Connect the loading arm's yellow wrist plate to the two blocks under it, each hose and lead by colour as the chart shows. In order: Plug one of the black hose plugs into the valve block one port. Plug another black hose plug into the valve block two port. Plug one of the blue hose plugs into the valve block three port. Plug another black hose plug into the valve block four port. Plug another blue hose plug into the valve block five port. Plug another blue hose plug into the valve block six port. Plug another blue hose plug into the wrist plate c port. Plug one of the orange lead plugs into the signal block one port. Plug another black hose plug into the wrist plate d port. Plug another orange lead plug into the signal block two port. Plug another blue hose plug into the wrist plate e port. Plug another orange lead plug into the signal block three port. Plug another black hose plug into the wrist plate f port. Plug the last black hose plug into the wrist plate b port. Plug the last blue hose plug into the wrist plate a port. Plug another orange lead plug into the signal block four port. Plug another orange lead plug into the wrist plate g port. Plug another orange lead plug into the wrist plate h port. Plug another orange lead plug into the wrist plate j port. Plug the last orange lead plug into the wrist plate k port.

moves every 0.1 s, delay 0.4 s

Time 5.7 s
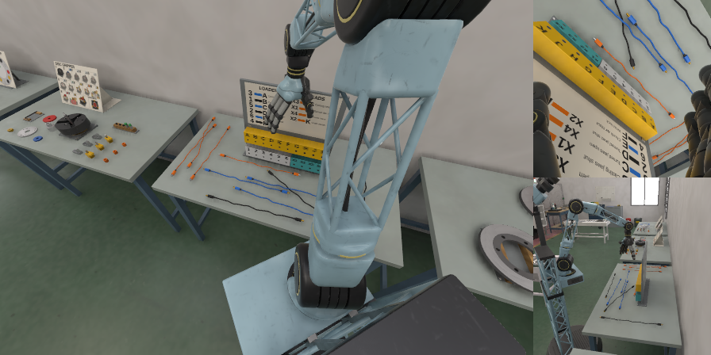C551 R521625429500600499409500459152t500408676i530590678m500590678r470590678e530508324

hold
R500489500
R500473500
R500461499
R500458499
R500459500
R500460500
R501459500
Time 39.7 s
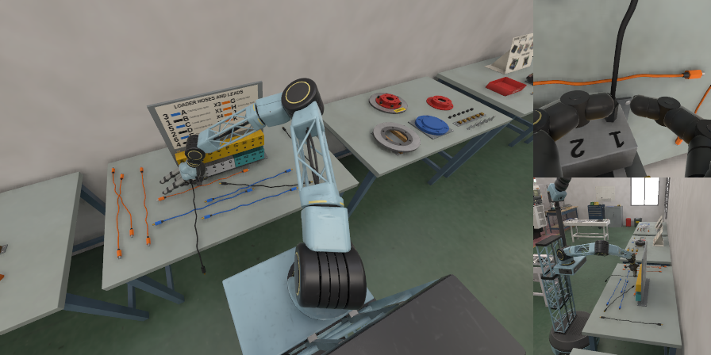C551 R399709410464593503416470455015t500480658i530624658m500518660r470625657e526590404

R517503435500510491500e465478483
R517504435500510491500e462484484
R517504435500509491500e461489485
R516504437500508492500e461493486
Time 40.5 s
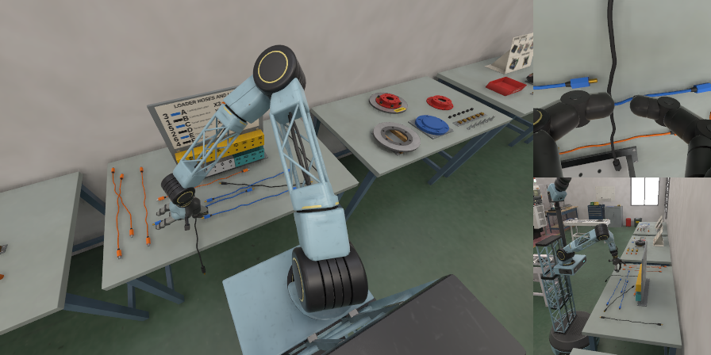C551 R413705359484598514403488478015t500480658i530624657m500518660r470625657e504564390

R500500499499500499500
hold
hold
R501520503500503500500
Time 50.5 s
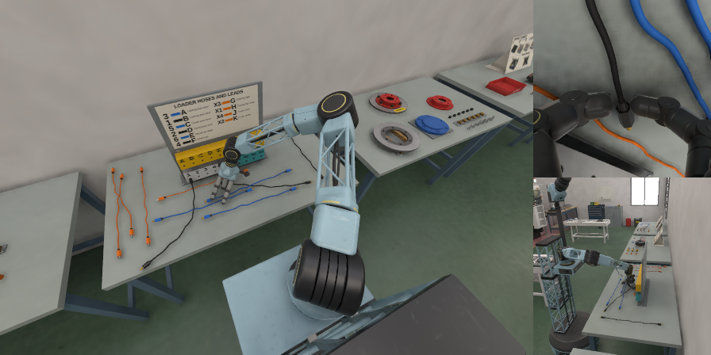C551 R443728425477597501471494404012t500481658i530624658m500516660r470625657e557603405

Rt500503498i500499501m500492496r500499501
R500499499t500511493i500494505m500480487r500496503
R500496499t500510494i500493506m500482489r500494506
R499485499500502500500t500507496i500492506m500487492r500494505
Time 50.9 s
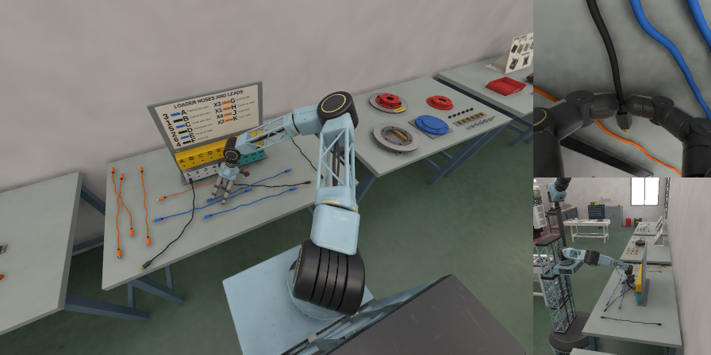C551 R443728425477597501471494404004t500485658i530625657m500512661r470625657e557603405

R497474497499505501500i500492506m500488493r500492506e504486496
R492466491498512506500t500506497i500492506m500489494r500492506e514480492
R489464485498520512500i500493505m500490495r500493505e519477489
R486468483499523513500t500505498i500494504m500492496r500494504e515478490
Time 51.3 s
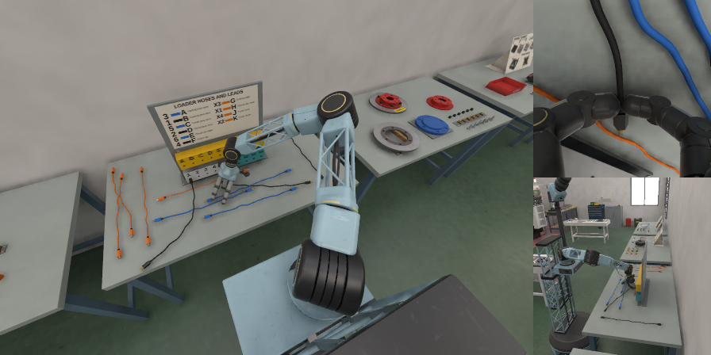C551 R443727425477597501471494404001t500486657i530620661m500510660r470621660e557602404

R486478482498521511500t500504498i500498501m500493496r500497502e511490494
R485485482498519509500i500502499m500494497r500500499e506496497
R485489482498519508500t500503499i500505497r500504497e501498499
R482492480498519507500i500506496m500494497r500505496e494501502
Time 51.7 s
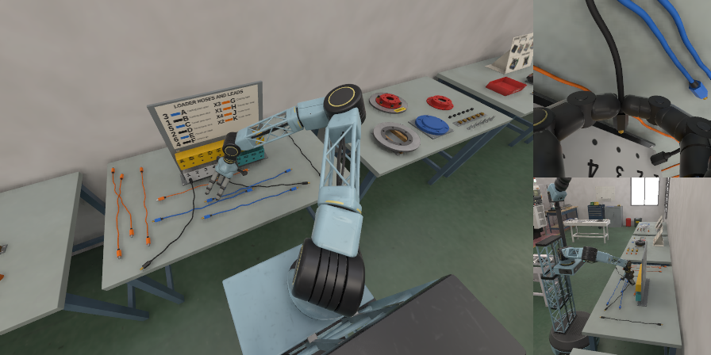C551 R440715421469595504456490411000t500486657i530611667m500509660r470613667e561594401

R479497480497519506500i500505497r500505497e489510506
R476502483495519504500i500504497r500504497e484518510
R469515495488516499500e467523514
R463527507482511495500i500503498r500502499e456527515
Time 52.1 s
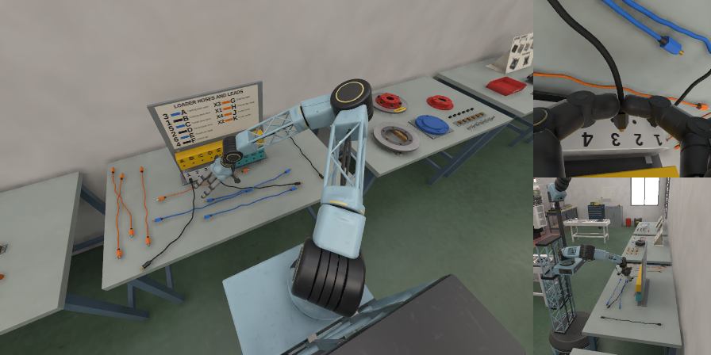C551 R432707413458590515431479431001t500485658i530612667m500510661r470612667e562590400

R468527518484505495500i500501499e462527512
R479517519490500496500e476524508
R492506512495498498500
R497502505
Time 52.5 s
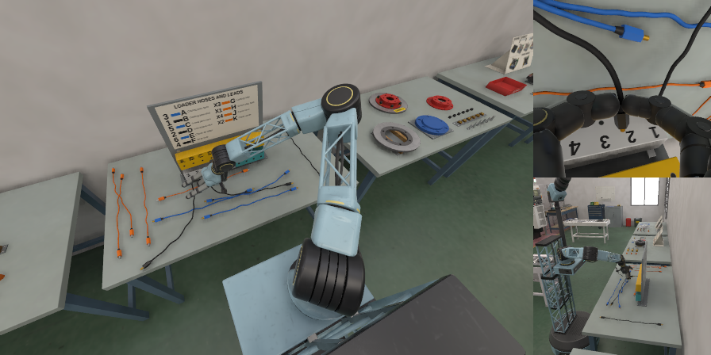C551 R421710409460591514417471453002t500485658i530616664m500510661r470616663e549600405

hold
hold
Ri500499501
Ri500498501r500499500
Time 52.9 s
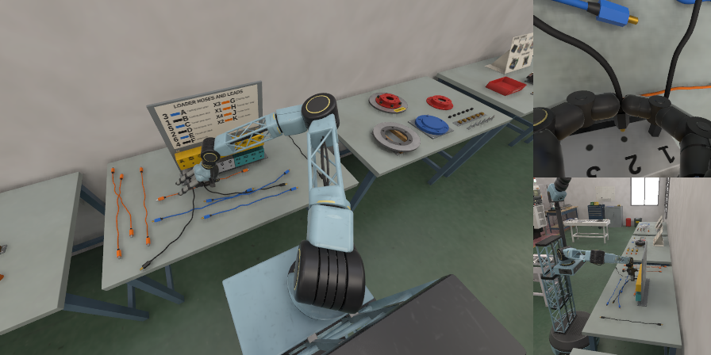C551 R413716414465594501415469458002t500485658i530617663m500510661r470618663e543606407

Ri500498502
Ri500498501r500498501
R501500501500501500500
hold
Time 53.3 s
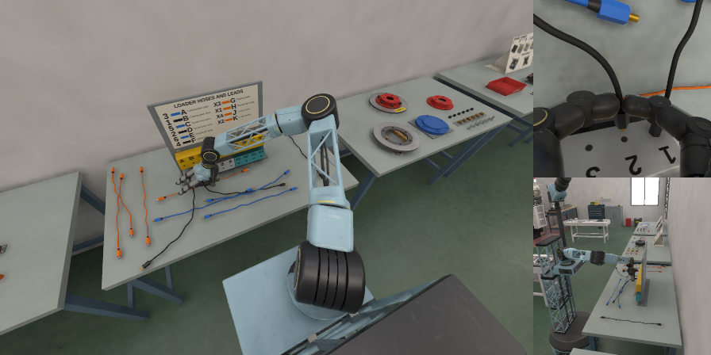C551 R414716415465594501415469458002t500485658i530617663m500510661r470617663e544606407

hold
R499499500
R498498501501500500500
R496497501502500501500
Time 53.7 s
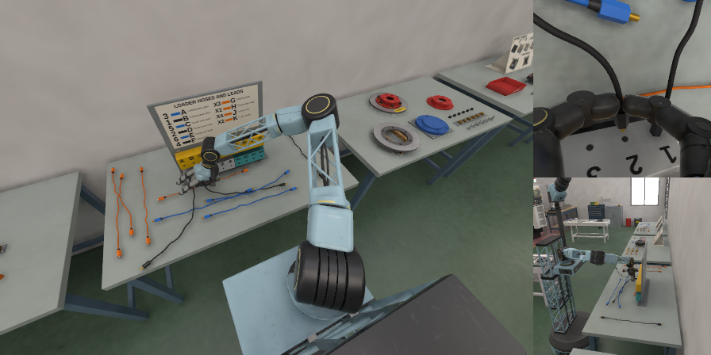C551 R414716415465594502414469458002t500485658i530614665m500510661r470615664e544606407

R495497501502500501500
R496498503
R497499504
R498500505
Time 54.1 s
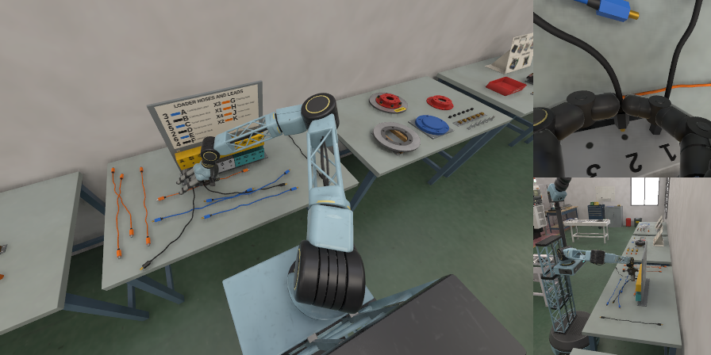C551 R413716415465594503415469458002t500485658i530614665m500510661r470615664e543606407

R498500505
R497500505
R494499503500498500500
R492499502500496500500
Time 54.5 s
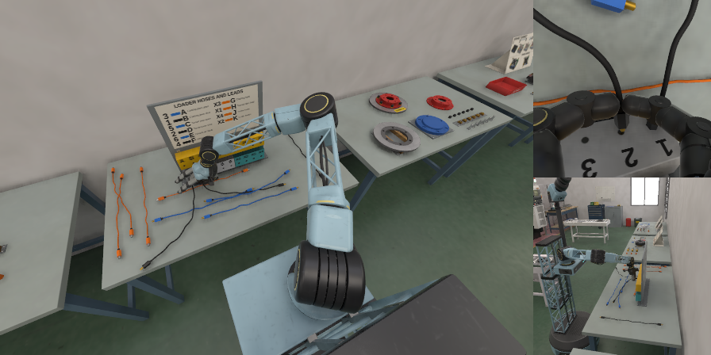C551 R411715417464593504415469458002t500485658i530614665m500510661r470615664e542605407

R492499505t500504498r500499501e496509502
R493499510m500493496e496508502
R493499511501499501500t500505497i500499501m500492496
R493499510t500506497m500492495r500499501
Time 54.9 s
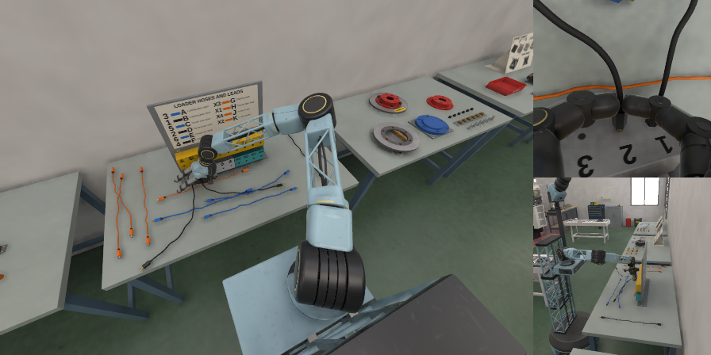C551 R410715418465593503416469456002t500485658i530614665m500510661r470615664e541606408

R495498511m500491495
R497496508t500507496m500491495
R497497508m500490495
R497499507t500508495m500490494r500499501
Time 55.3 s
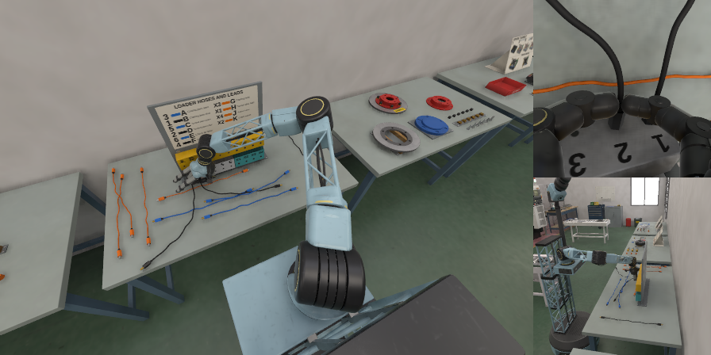C551 R408716420464593502417469454002t500484659i530614665m500509660r470614665e539609409

R498499504t500509495i500499501
R499499502m500488493r500498501
R499499501500500500500t500510495i500498501r500499500
Ri500498501m500487492
Rt500510494i500498501m500486492r500499501
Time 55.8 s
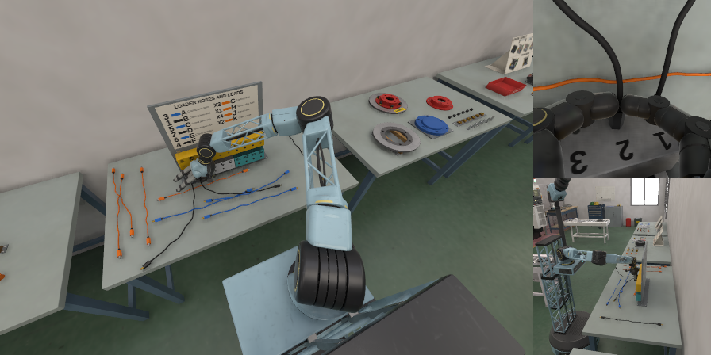C551 R408716421464593502417469454001t500484659i530613666m500509660r470614666e539609409

hold
R498499501t500511494i500499501m500485491r500498502
R499499500t500507495i500503498m500491493r500502499
Rt500501498i500509493m500501498r500509493
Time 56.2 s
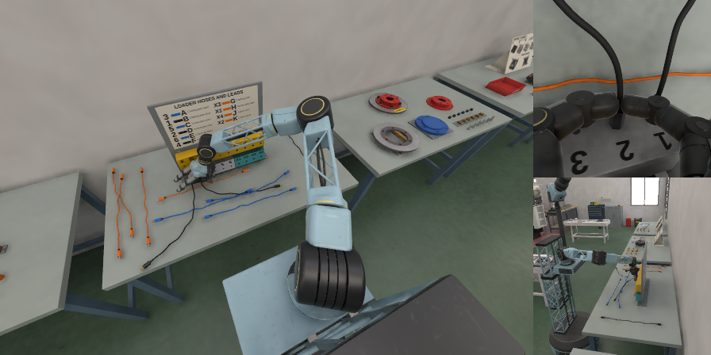C551 R408716420464593502416469455001t500485659i530611667m500509660r470612667e540608408

R500499499t500496499i500513490m500508500r500511491
R500498498t500495499m500509500r500510492
R500498498t500495500i500507495m500509501r500507494
R500497498t500497500m500504501
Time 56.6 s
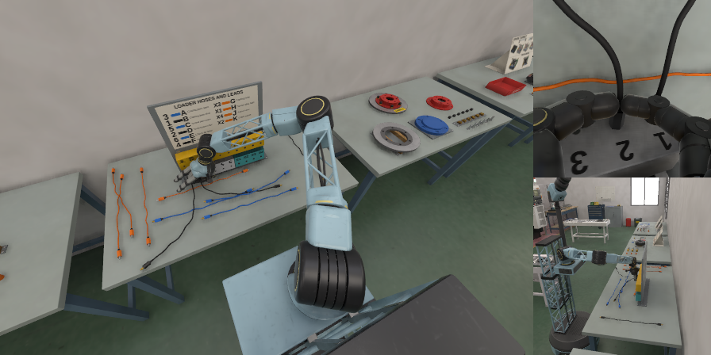C551 R408716420464593502417469455001t500484658i530613666m500509660r470614666e540608408

R500490494t500499500
R500481487500498500500r500502498e502487497
R496476474501491498500t500501500e498488498
R490478463502482497500i500502498
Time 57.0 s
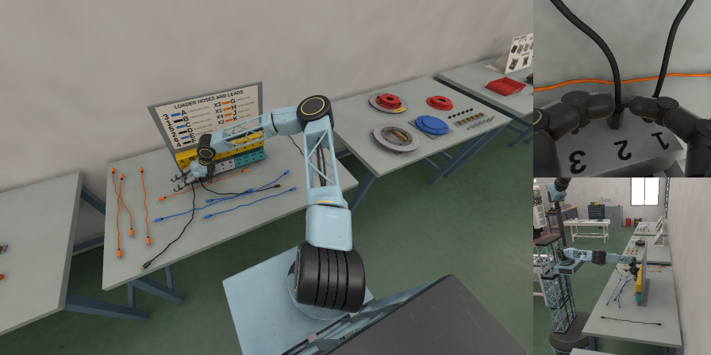C551 R408716420464593502417469454014t500480658i530625657m500518660r470624657e540608408

R482483459502475496500
R477490461503470495500e469502501
R473495466503469495500e464509502
R472499470504469496500e460511501
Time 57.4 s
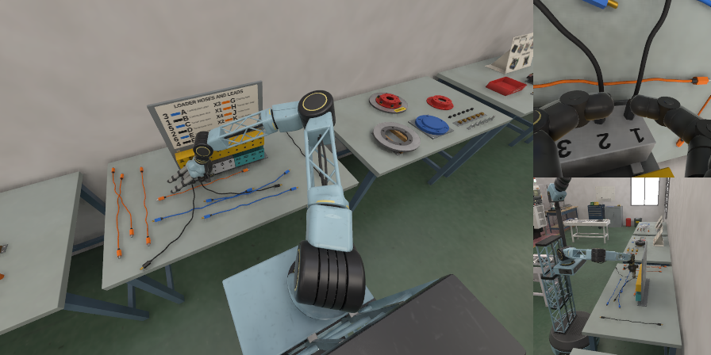C551 R406707410466594499423471444015t500480658i530623658m500518660r470623659e538603407

R471501473504469496500e457508499
R471503473505469497500e458511498
R469503473505469498500
R469503473506469498500
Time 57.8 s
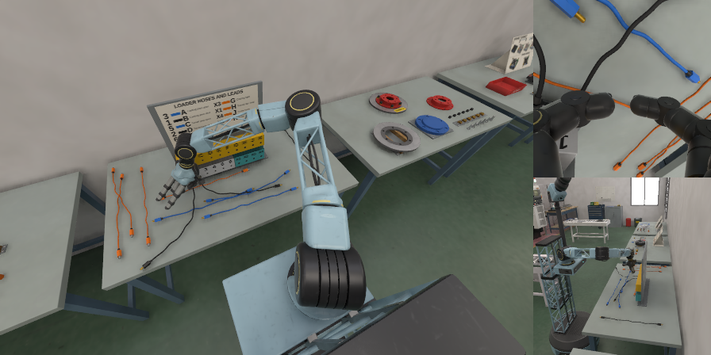C551 R396704395474596491453479414015t500480658i530623659m500518660r470623659e525604407

R468503472506470499500e455508492
R467504471505472500500e458509491
R469503473504477500500e461508490
R473501477504483501500e467503490
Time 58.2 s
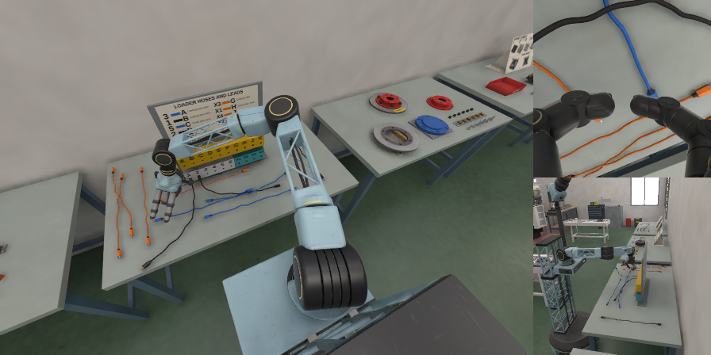C551 R383705384483598488496487401015t500480658i530623659m500518660r470623659e506607406

R484501486502491501500e481502494
R495500496e494501498
hold
hold
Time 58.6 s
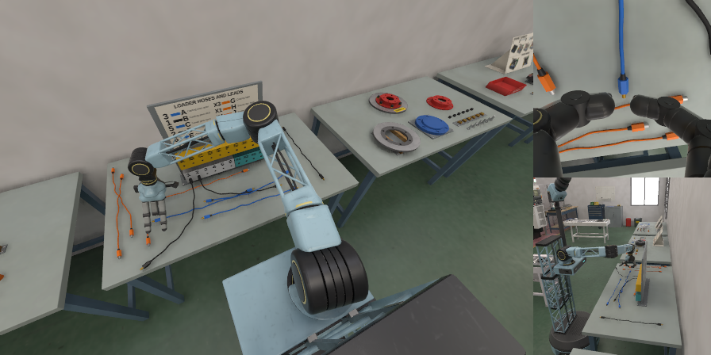C551 R371706373487599489530493405015t500480658i530623659m500518660r470623659e490610402

hold
hold
R500520500500499500500
R500539500500498500500e495523501
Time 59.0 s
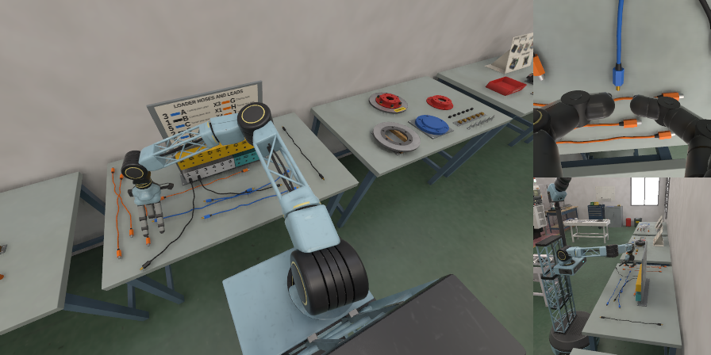C551 R369706372487599489532494406015t500480658i530623659m500518660r470623659e488611402

R500546501e495527501
R501537502e498523501
R502527501
R500519500t500501500i500502498m500498499r500502498
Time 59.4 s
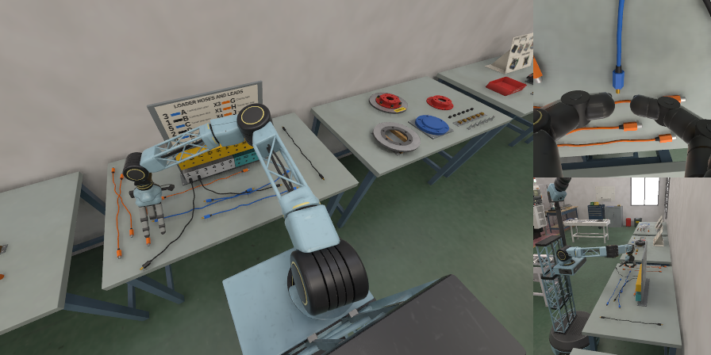C551 R369714372488599489534494406015t500480658i530623659m500518660r470623659e487615402

R500511500t500504500m500494499
R500505499m500495500
R500501499t500504500m500495500
Rt500504500m500495500
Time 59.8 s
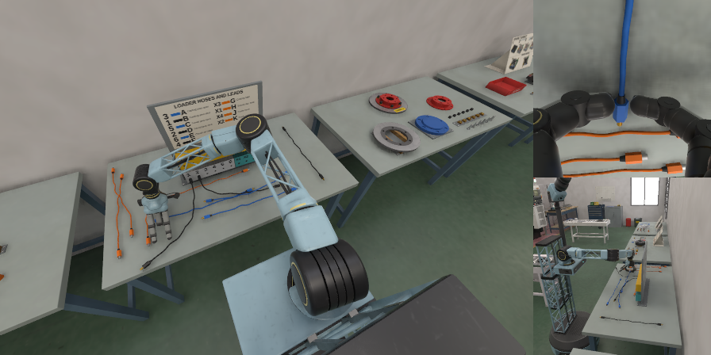C551 R369726372487599489534494406015t500480658i530623659m500518660r470623659e486622402

Rm500495500
Rt500505497i500501499m500489494r500501499
Rt500513492i500497502m500478486r500497503
R500499500t500511494i500492506m500482489r500492506
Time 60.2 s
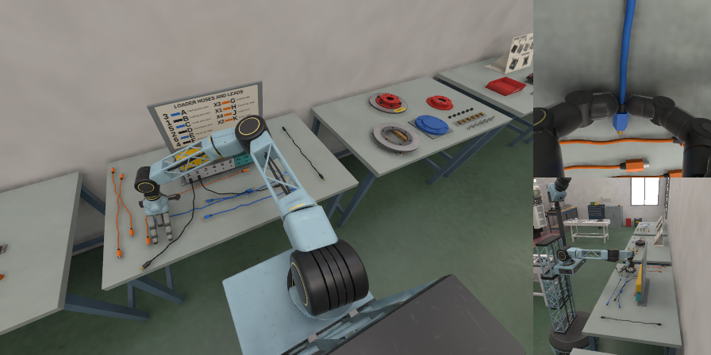C551 R369728372487599489534494406006t500484658i530622659m500513660r470622659e485623402

R500495500t500508496i500492506m500487493r500491507
R497485499t500505497m500491495r500493505
R493475496500501501500t500503498i500502499m500494497r500495504e499488499
R480466489498503505500i500507495m500495497r500499500e499491499
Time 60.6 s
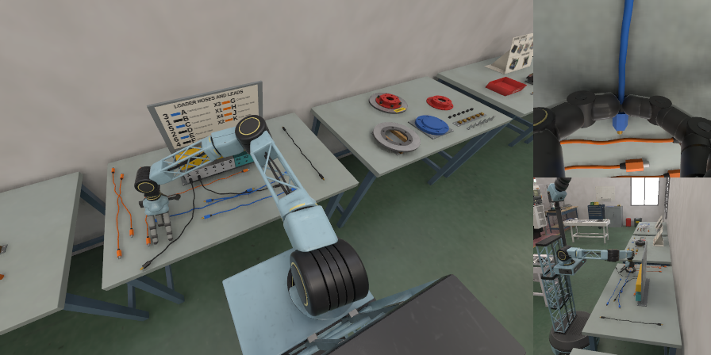C551 R369728372487599489534494406001t500486657i530618663m500510660r470620661e485623402

R468461483496505509500i500509493r500502498e496494498
R457461479495507512500t500504499i500508494r500506495e491495496
R453461476495508515500m500494497r500509493e491496496
R458456479494509519500i500505496e503496501
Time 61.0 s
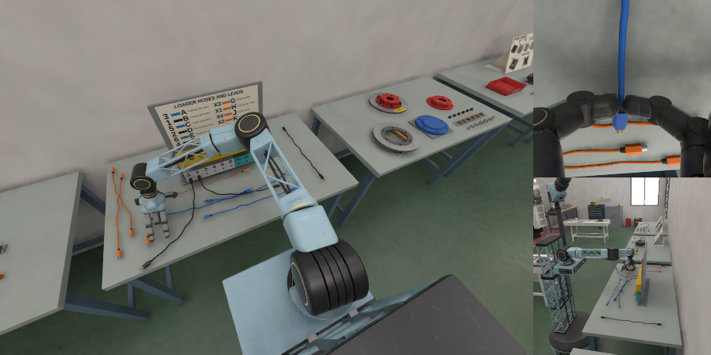C551 R365719370484598488532494406002t500485658i530611669m500511660r470612667e485619401

R467448486493510523500i500504497r500508494e516493506
R479440494493511526500e531492511
R488435497494511527500e540492513
R496433501495511522500r500503497e536486510
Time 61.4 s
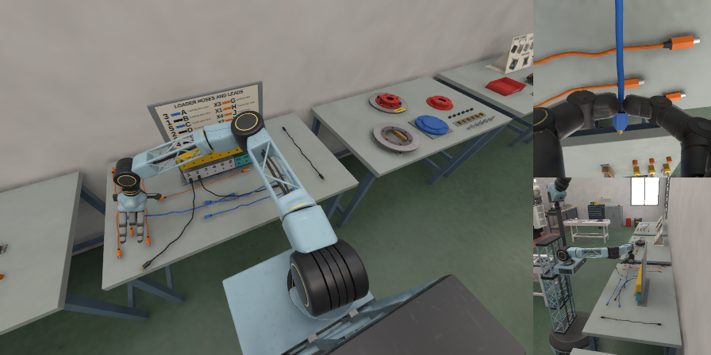C551 R349704362467593485524493403002t500485658i530617664m500511661r470613667e482617400

R501432503496511516500i500501499e529480506
R502432505497511513500e524477503
R503433505498511512500e520478501
R503433506498511510500i500499501e515478499
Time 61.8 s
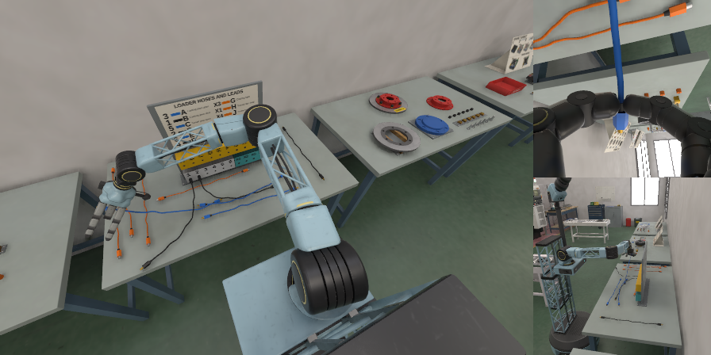C551 R339675359433573486509490401002t500485658i530620662m500511661r470619662e495611404

R503433506499512509500e512478498
R500433506499512507500e506473495
R497433507499512506500i500501499e501469492
R488437513499512504500e491470489
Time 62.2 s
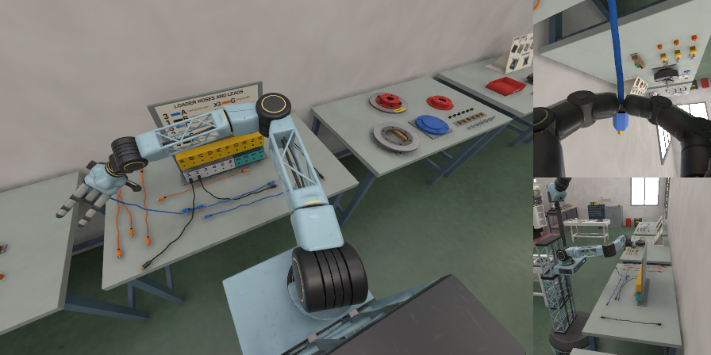C551 R340646361420560496495487401002t500485658i530620661m500511661r470615665e503601404

R477446519499512504500e480475487
R461467526499512503500e467486486
R455491533499512502500e460498487
R472519534498512500500e474510495
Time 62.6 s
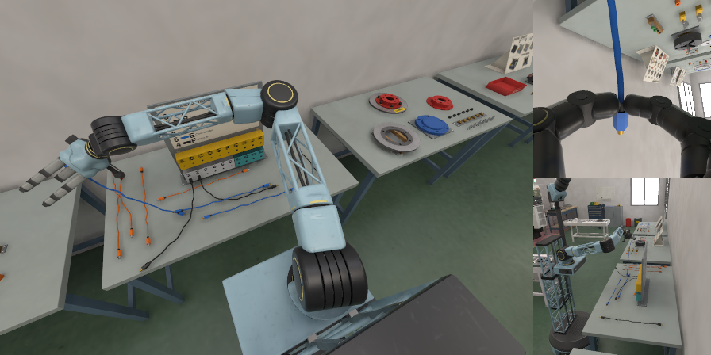C551 R339622364416554508481485403002t500485658i530619662m500511661r470615665e505592402

R500539533498512499500e496518505
R527547525498511499500e515521512
R542548516497511499500e528519515
R548547510497511499500e531518514
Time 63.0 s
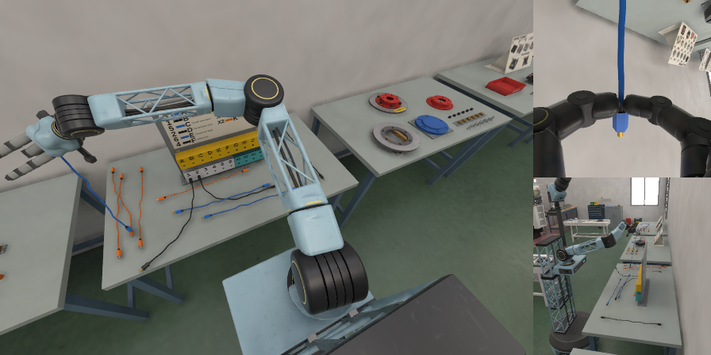C551 R324611376417552521465482408002t500486658i530618663m500511661r470615665e493586397

R550547510497511498500e532518513
R550548510496510497500e531518511
R549547510495510496500e531518510
R549546509495510495500e531517509
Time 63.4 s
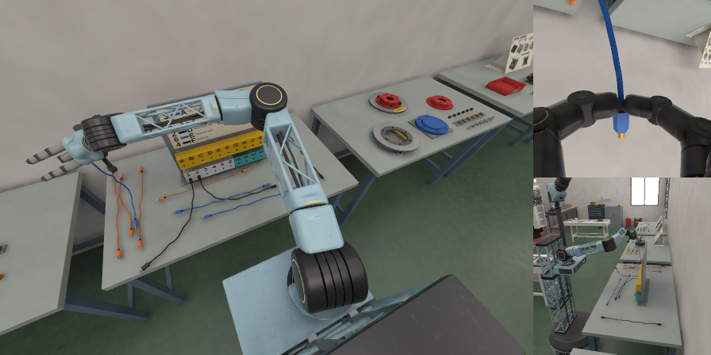C551 R336630386422554532451478416002t500486658i530618663m500511661r470615665e497593401

R550546510494509495500e531517507
R550546511494509495500e534518507
R550547511493509495500e534521506
R550547510493508495500e534521504
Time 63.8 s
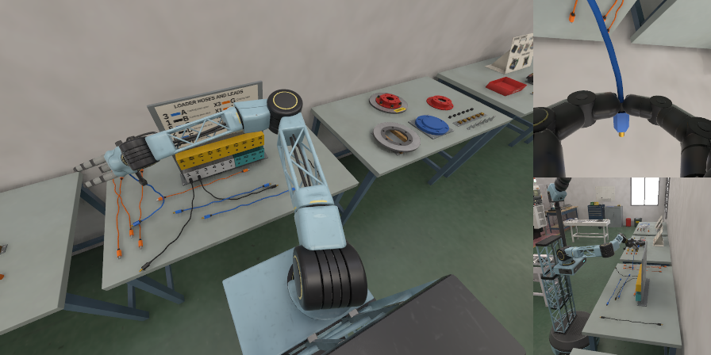C551 R356649390429558540438475425002t500486658i530618663m500511661r470615665e511601406

R549547509493507495500e534520502
R549545510491506493500e537517501
R549545510487505492500e539515499
R549544511484504491500e540512497
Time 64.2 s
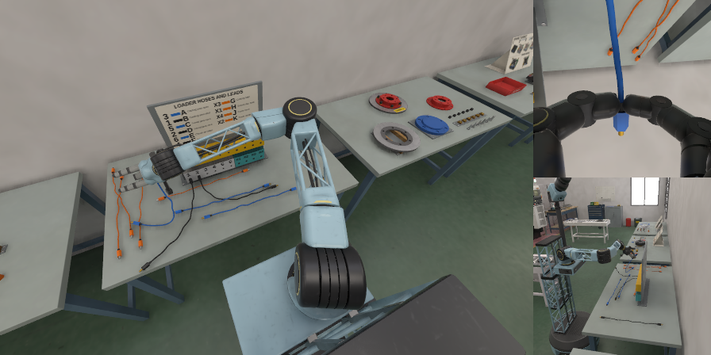C551 R377668394438566542428473436002t500486658i530618663m500511661r470615665e525610409

R549544513483502490500e539511495
R547544517482501490500e538512494
R544544521482501491500
R537541530482500491500
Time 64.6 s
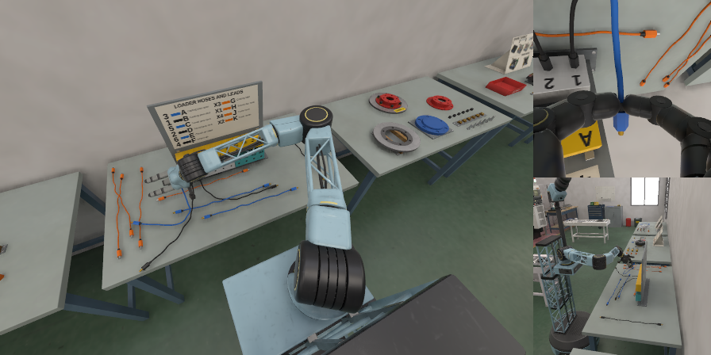C551 R401690399449579535420471448002t500486658i530618663m500511661r470615665e546619409

R527537537482498491500e512516498
R512527537486497493500e499518501
R502518530491498496500e491516502
R497507517
